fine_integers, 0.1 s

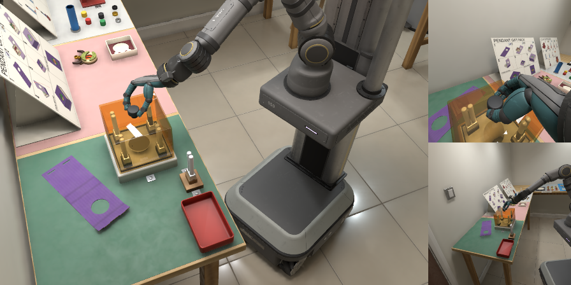R 587 -190 180, 65 12 -75, 18 -98 0, 28, tips 13 18 104, 18 58 105, 4 59 105. Base. Camera 1042 553 1008, -47 -46 -75, -71 71 1
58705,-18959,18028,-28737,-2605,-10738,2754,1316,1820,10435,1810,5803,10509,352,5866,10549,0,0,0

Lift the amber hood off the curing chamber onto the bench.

58701,-18930,18080,-28734,-2611,-10738,981,1407,3985,9824,1687,4283,10108,331,5002,10301,-4,-8,0
